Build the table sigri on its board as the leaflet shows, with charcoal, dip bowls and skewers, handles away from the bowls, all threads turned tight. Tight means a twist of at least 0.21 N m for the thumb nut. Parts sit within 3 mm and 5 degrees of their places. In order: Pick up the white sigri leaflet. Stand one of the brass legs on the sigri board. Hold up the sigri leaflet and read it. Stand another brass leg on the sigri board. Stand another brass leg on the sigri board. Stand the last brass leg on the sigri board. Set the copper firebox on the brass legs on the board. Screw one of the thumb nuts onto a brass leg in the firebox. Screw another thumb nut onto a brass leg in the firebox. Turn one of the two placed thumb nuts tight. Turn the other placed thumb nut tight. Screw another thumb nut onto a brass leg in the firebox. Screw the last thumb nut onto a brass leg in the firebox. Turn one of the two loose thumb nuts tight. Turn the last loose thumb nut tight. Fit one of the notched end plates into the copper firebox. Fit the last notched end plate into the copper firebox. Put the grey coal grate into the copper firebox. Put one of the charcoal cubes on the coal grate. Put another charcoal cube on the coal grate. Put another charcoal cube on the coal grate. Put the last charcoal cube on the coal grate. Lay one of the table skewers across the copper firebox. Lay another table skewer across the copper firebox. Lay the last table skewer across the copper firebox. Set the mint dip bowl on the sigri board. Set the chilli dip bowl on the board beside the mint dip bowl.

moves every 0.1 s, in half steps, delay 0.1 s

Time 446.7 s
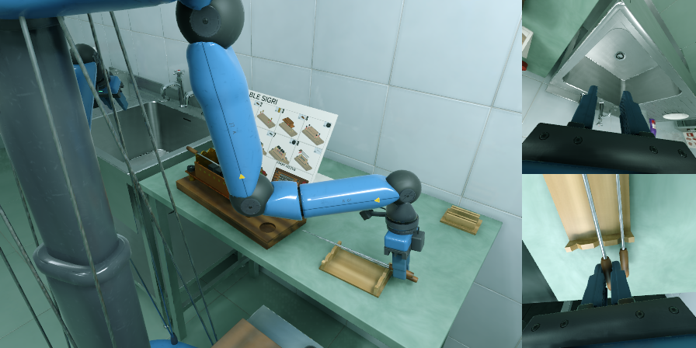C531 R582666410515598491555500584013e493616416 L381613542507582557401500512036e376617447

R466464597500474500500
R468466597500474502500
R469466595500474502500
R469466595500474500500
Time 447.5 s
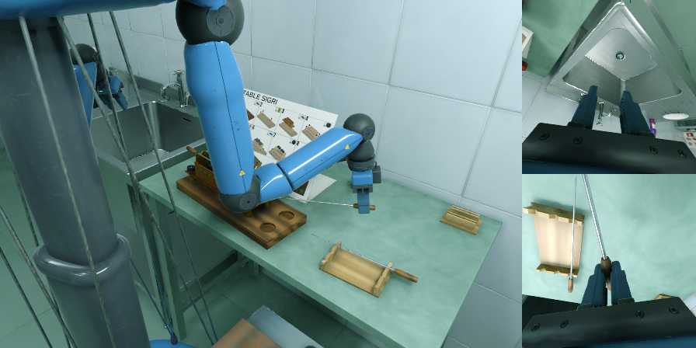C531 R567650452518598496518501598013e487616421 L381613542507582557401500512036e376617447

R442474587502460500500
R430480576501454502500
R420484567501448502500
R409488560500444502500
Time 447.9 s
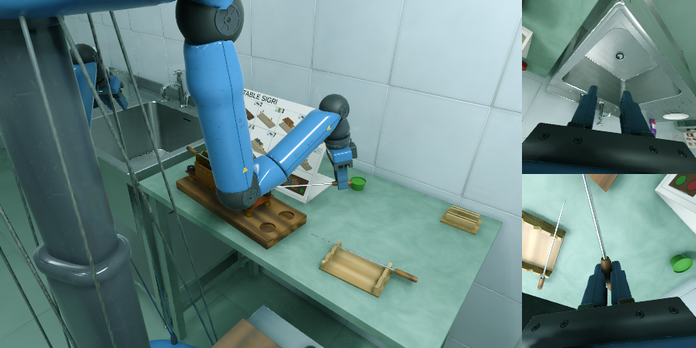C531 R554644471519598501487501599013e486616422 L381613542507582557401500512036e376617447

R404490555500442502500
R405490553501442502500
R405492553501442502500
R403492551500444502500
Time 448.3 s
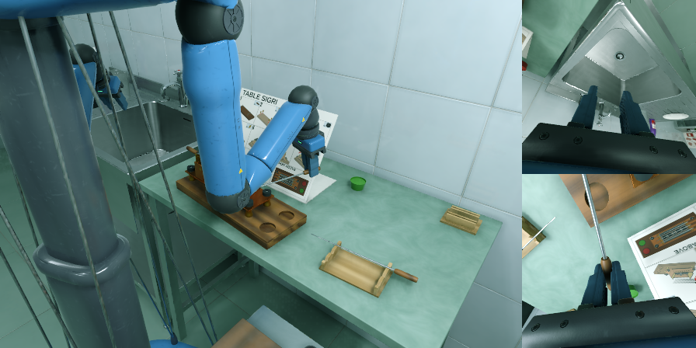C531 R534642483517598509447501585013e480617419 L381613542507582557401500512036e376617447

R403492551500444502500
R403494551500442502500
R403492552500440502500
R403492552501442502500
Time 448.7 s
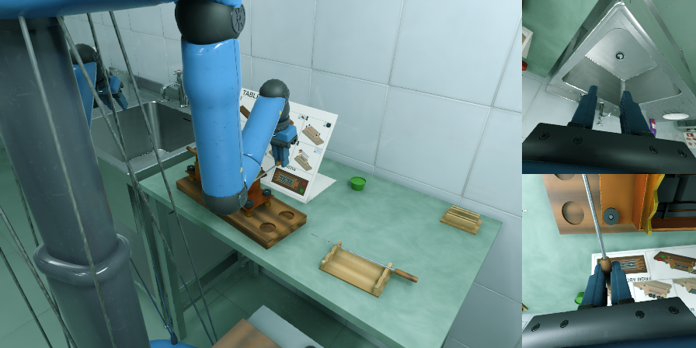C531 R512640494511598515416502554013e479617419 L381613542507582557401500512036e376617447

R403492551500442502500
R403492551500442502500
R401492550500442502500
R401490550500442502500
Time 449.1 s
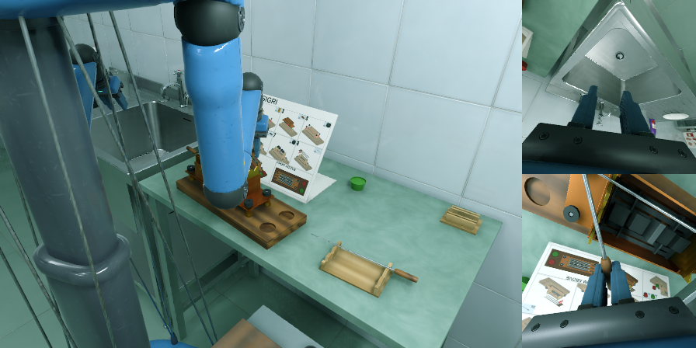C531 R491638506503598518401501513013e479617425 L381613542507582557401500512036e376617447

R403490551500442502500
R403492551500442502500
R401492550500442502500
R402494548500442502500
